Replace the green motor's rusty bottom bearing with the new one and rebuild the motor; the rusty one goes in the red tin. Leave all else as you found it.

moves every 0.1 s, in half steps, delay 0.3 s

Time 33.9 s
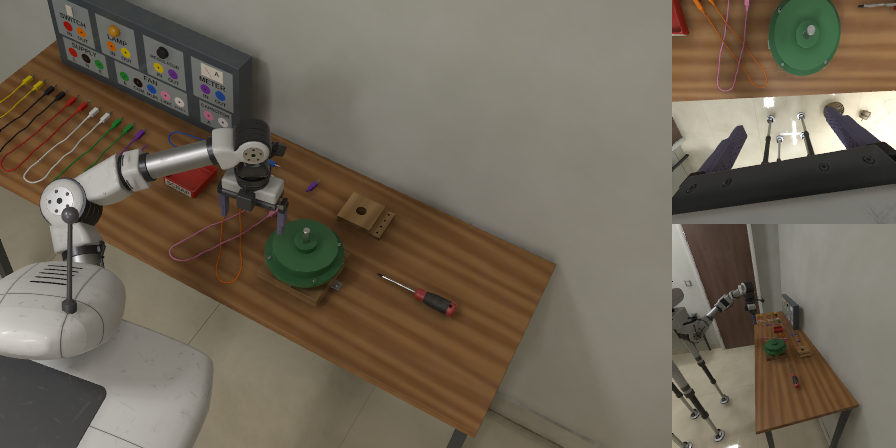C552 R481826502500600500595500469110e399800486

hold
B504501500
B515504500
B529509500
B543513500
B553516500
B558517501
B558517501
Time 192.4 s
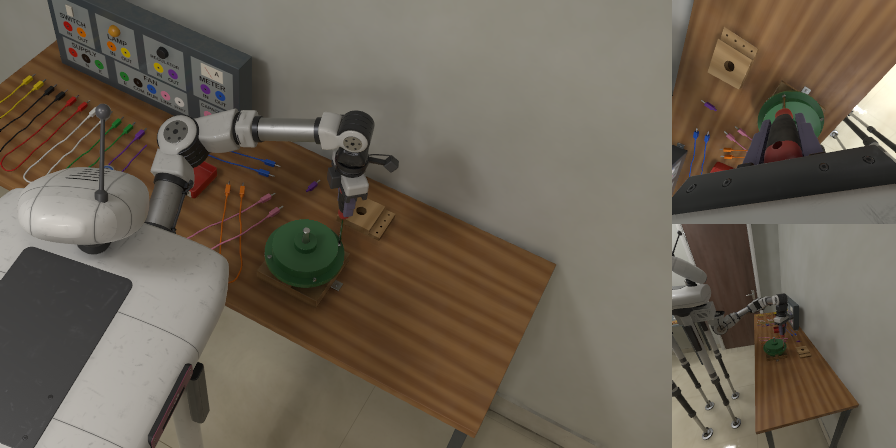C552 R530843529500600500522500403033e444809538

R500508500498408500500
R500508500498386500500
R500508500500376500500
R502508500498374500500e492480494
R502508500498374500500e492478492
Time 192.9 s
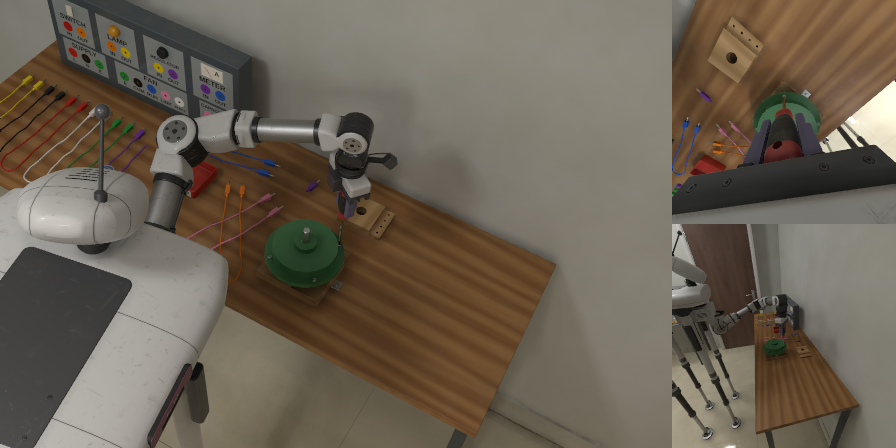C552 R530844529500600500550500413033e443808538

R502508500498374498500e492474490
R502508498500374498500e494492496
R502508498500374498500e496500500
R502508500498374498500e496502502
R502508500498372498500e494502502
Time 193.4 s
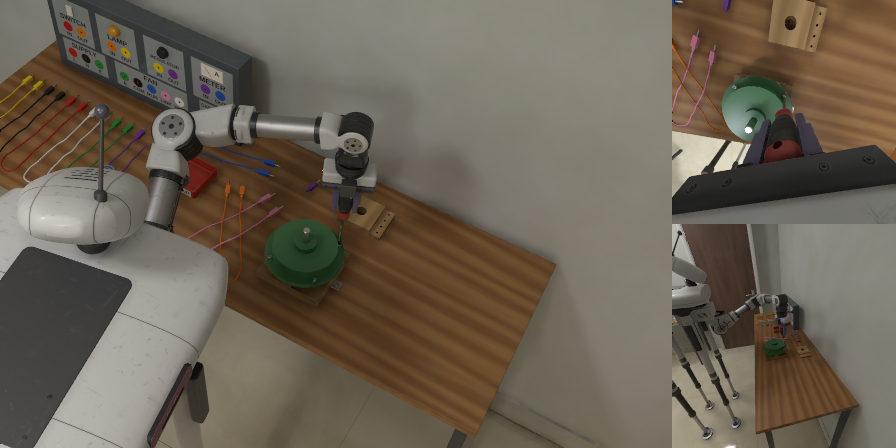C552 R530844529499600500600501505033e442800535

R502508500498372498500e496506504
R502508500500374498500e496508504
R502508500500374498500e496508504
R504508500500374498500e496506502
R504508500500374498500e496496498
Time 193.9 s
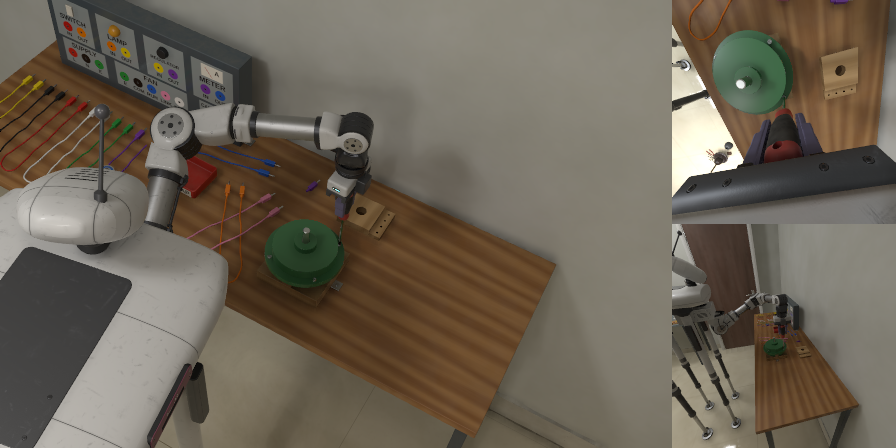C552 R530844529499600500539500592033e442800535

R504506500500372498500e496502502
R502506500502372498500e494502502
R502506502502374498500e494498500
R502506502500374498500e496506502
R502506502500382498500e498504502
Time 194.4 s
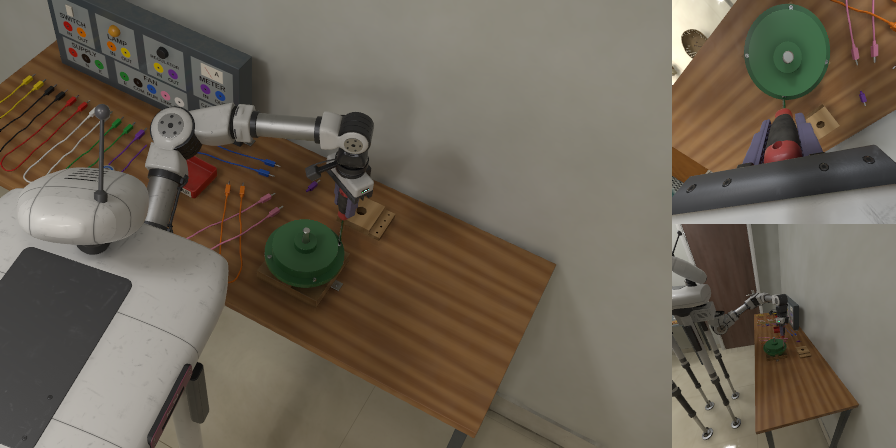C552 R530844529499600500435500576033e442800535

R502506502502422498500
hold
R502506502502492498500
hold
hold
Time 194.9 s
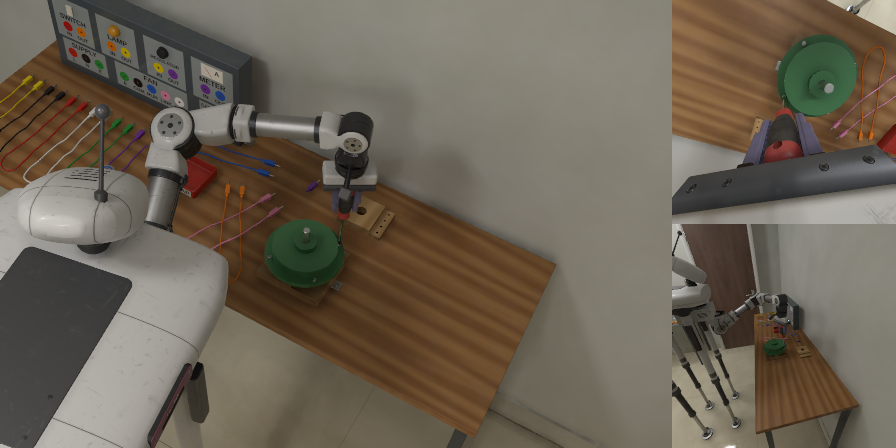C552 R530844529500600500401500489033e441799535

R502498502
R502492502500508498500
R502490500500548498500
R502494500502594498500
R500500500502618500500
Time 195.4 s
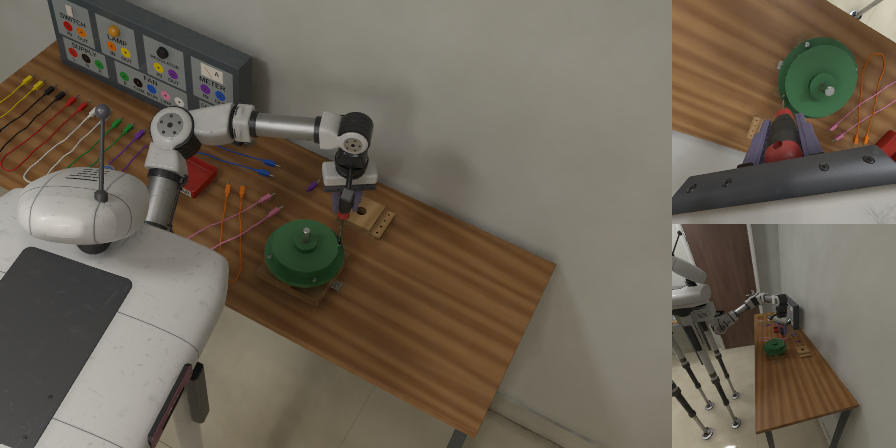C552 R530844529499600500401499486033e441799535

R500500500500622500500
R500500500500624500500
R500498500500624500500
R500500500500624500500e504514504
R500500500500624500500e500506502
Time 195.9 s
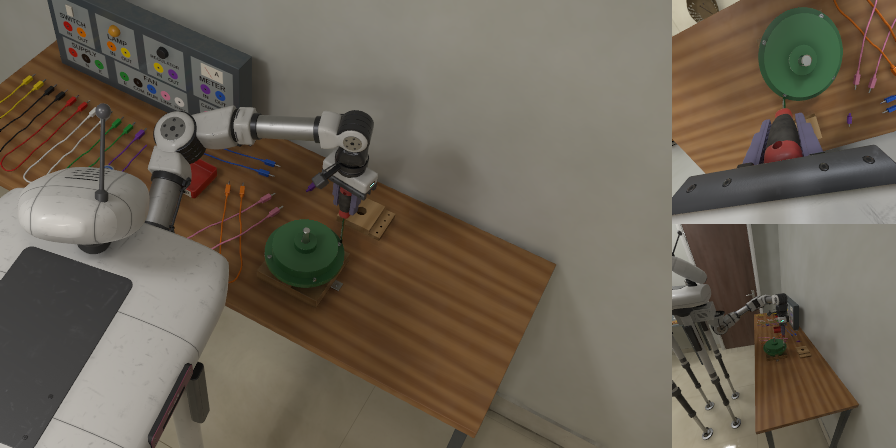C552 R530843529500600500426500568033e442804537

R498500500500624500500
R500500500500624500500e498494498
R500500500500624500500
R500498500500624500500e498496498
R500500500500624500500e500500500
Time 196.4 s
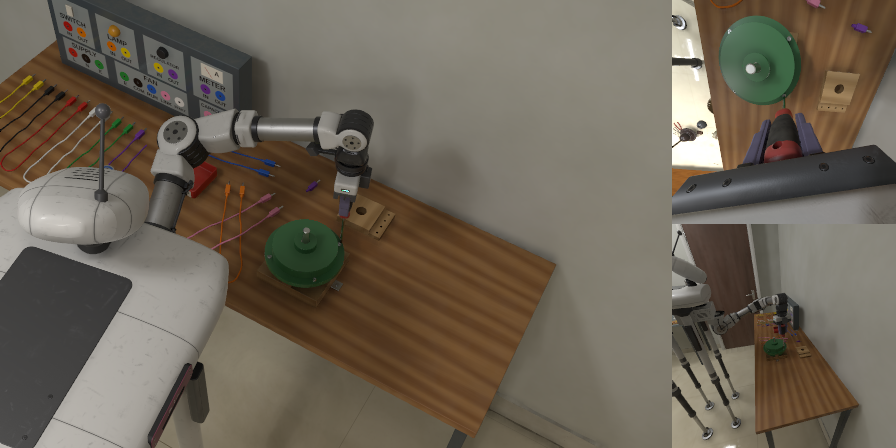C552 R530843529500600500528500596033e444809539

R500500500500624500500
R500500500500624500500e498498500
R500500500500624500500
R500498500500624500500e498496498
R500500500500624500500e498494498
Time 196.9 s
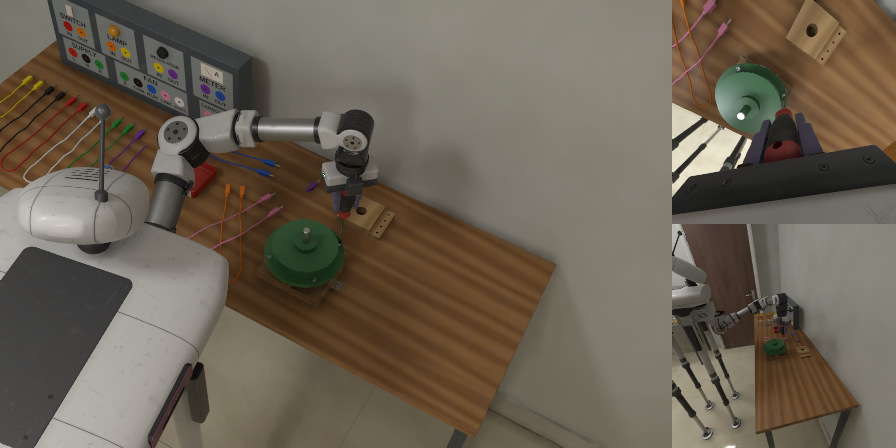C552 R530843529500600499598500518033e444809538

R500500502500624500500
R500500500500622500500e504514504
R500502500500604500500e498494498
R500504500500580498500
R500508500500546498500
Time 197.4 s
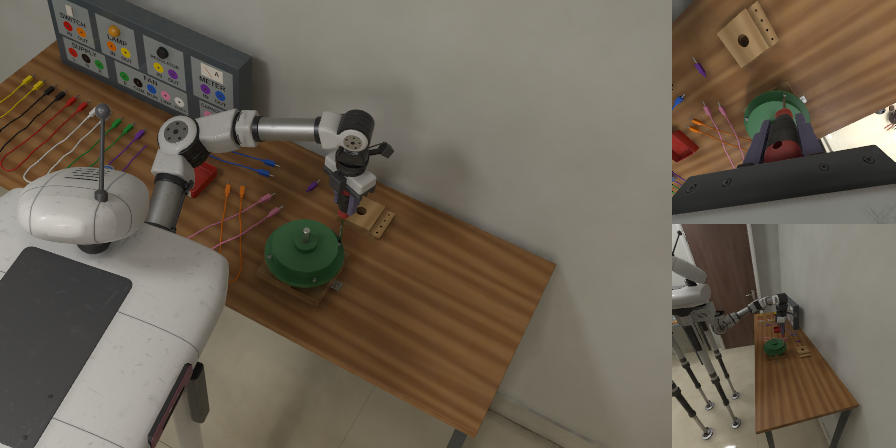C552 R530843529499600500560500420033e444809538

R500516500500514500500
R500512500500474500500
R500510500500440500500
R500510500500408500500
R502508500498386500500
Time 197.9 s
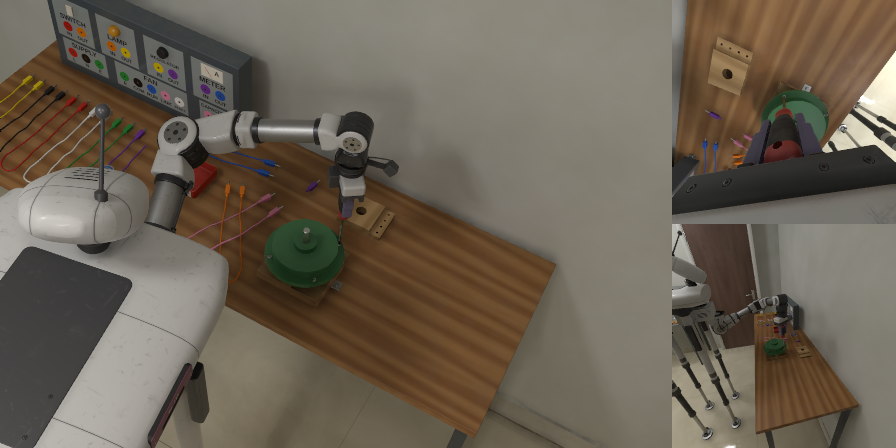C552 R530844529500600500517500402033e444810539

R502508500498376500500
R502508500498374500500
R500508500498374500500
R500508500498374498500e492478492
R502508498498374498500e496500500
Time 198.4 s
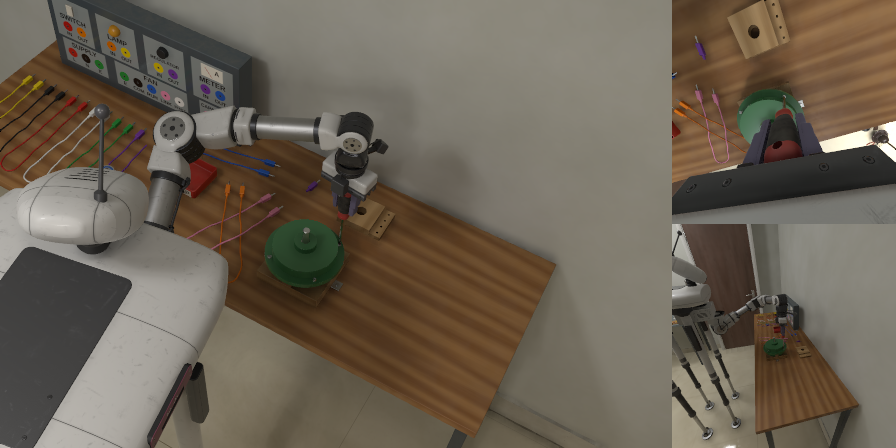C552 R530844529500600500588501452033e442804537

R502508498498374500500e498500500
R502508498498374498500e500508504
R502508498500372498500e496502502
R502508500500372498500e498508504
R504508500498374498500e496502502
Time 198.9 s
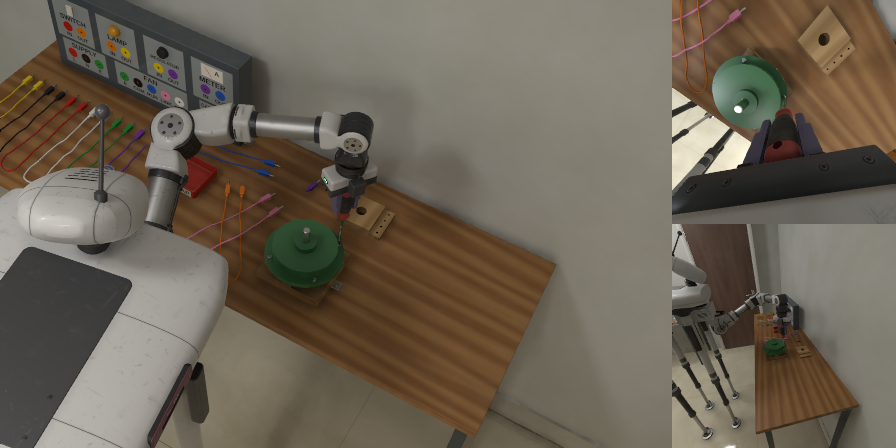C552 R530844529499600500582501557033e441799535

R504508500498374498500e498510504
R504508500500374498500e496504502
R502508500500374498500e496504502
R502508500500372498500e494502502
R502508500502372498500e496500500
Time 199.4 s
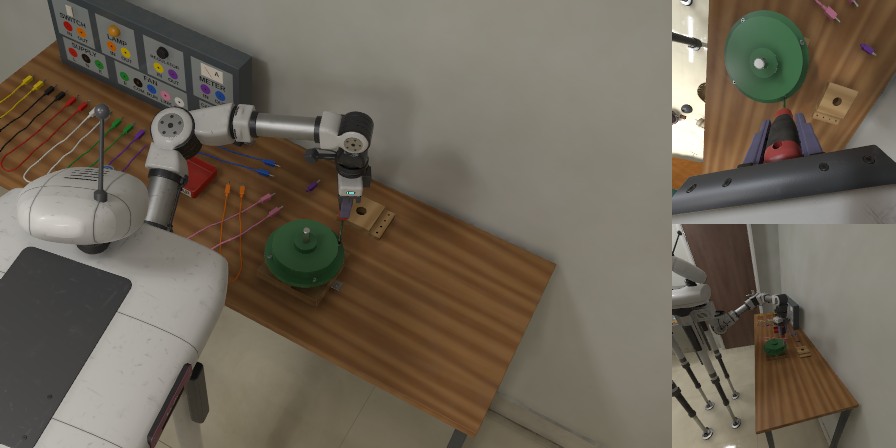C552 R530844529499600500485500599033e442800535

R504508500502374498500e498498500
R504508502500374498500e498506502
R502506502500382498500e496498500
R502506502500422498500
hold
